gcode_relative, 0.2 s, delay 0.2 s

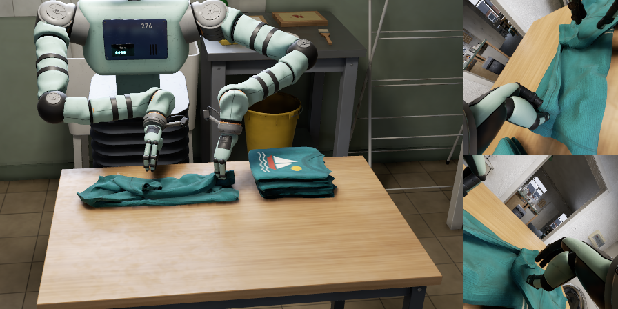R 459 36 70, 40 -11 -91, 89 -21 41, 26, tips 13 20 105, 18 59 105, 3 59 105. L 475 224 46, -16 6 -98, -92 34 17, 0, tips 13 -36 103, 18 -47 105, 3 -45 104. Base. Camera 2079 33 941, -88 12 -46, 12 99 2

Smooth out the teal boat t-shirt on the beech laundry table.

T1 G91 G1 X1.2 Y-0.8 Z-11.3 A0.0 B0.0 C-1.6 S33.4
T1 M100 (thumb) 0.0 -1.0 0.0
T1 M100 (middle) 0.0 0.9 0.1
